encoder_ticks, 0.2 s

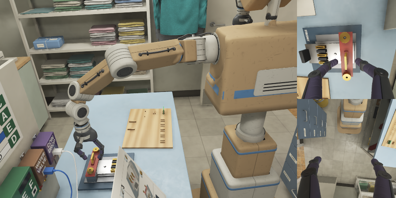R joints 133 -2 -100 84 -84 43 85, 343 -50 393, 0 0 -100, 0 100 0, 126, tips 0 -74 146, 0 74 147. L joints 70 114 -126 63 -44 32 -47, -63 727 90, 0 -6 -100, 10 99 -6, 43, tips 0 31 146, 0 -29 147. Torso joints 572. Base. Camera -816 527 780, 86 -6 -50, -10 -99 -5
3556,2025,914,3004,1093,2537,3011,126,0,-74,146,0,74,147,2845,3348,619,2770,1547,2407,1510,43,0,31,146,0,-29,147,572,0,0,2048

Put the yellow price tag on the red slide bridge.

3556,2025,914,3003,1093,2537,3011,126,0,-74,146,0,74,147,2845,3348,619,2769,1547,2407,1510,46,0,32,146,0,-32,146,572,0,0,2048
